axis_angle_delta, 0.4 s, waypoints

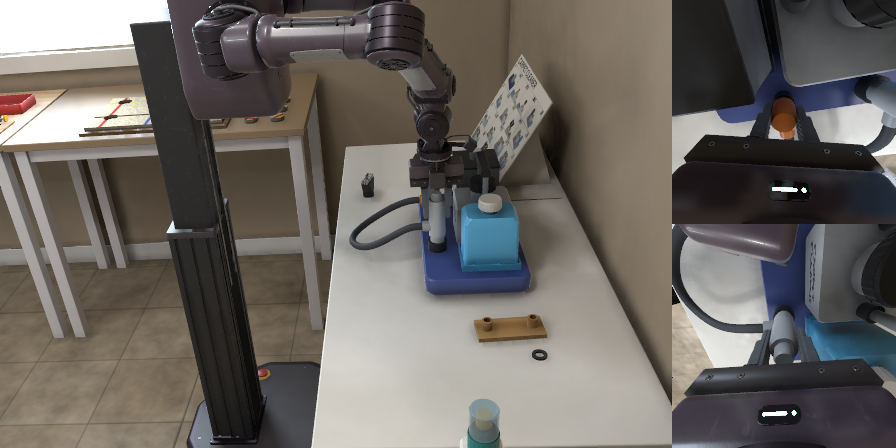R 442 -72 140, 1 0 -100, 100 1 1, 35. L 443 70 94, 0 0 -100, -26 -97 0, 33. Base. Camera 365 -1418 872, -9 87 -49, 99 6 -8

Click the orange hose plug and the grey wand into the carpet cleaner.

right position: 0.1 0.1 -0.7; rotation: 0.21 0.97 -0.15 0.1; gripper: 2.4
left position: -0.1 0.0 -1.5; rotation: -0.91 0.12 0.39 0.1; gripper: 2.2
base: 0.0 0.0 0.0
